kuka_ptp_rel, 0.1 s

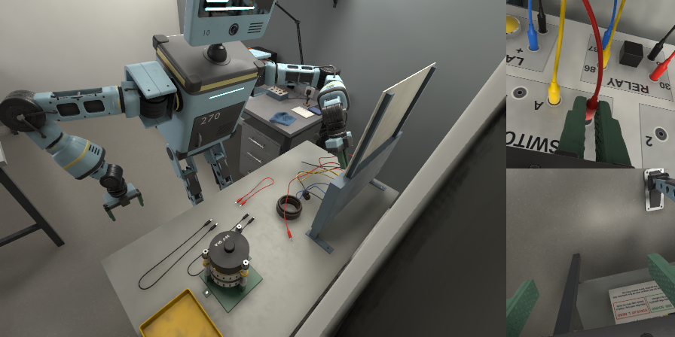R joints 85 108 -147 130 -165 32 -118, 30 -447 716, -1 2 -100, 0 100 2, 110. L joints 117 48 -98 107 61 -68 66, 598 232 1000, 56 -1 -83, 1 100 -1, 11. Torso joints 446. Base. Camera 813 -547 1563, -50 56 -66, 69 72 9

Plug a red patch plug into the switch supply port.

L: PTP_REL {A1 -0.02, A2 -0.06, A3 0.01, A4 -0.03, A5 -0.02, A6 -0.02, A7 0.03}
L: GRIP(0.4)
